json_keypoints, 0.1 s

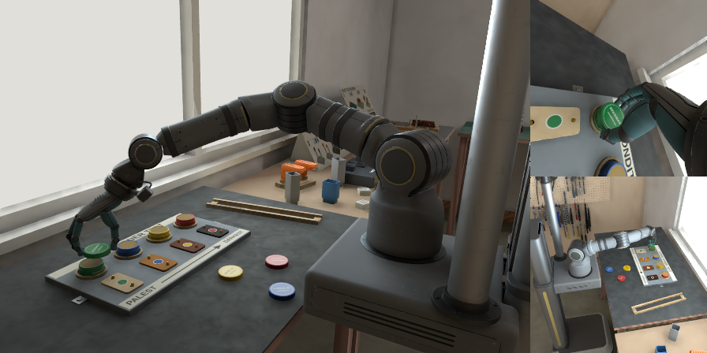R 601 237 69, 0 0 -100, 67 75 0, 47, tips 13 9 104, 18 68 106, 3 69 105. Base. Camera -66 758 453, 46 -84 -28, -87 -49 2
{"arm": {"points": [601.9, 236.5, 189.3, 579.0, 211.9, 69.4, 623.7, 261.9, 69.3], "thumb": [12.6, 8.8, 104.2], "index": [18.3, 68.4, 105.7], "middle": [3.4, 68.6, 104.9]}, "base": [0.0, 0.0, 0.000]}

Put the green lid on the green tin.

{"arm": {"points": [614.4, 243.9, 175.6, 597.2, 224.9, 55.5, 632.7, 263.4, 55.7], "thumb": [13.5, 15.3, 104.5], "index": [18.0, 63.2, 105.4], "middle": [3.4, 66.6, 104.6]}, "base": [0.1, -0.2, 0.000]}
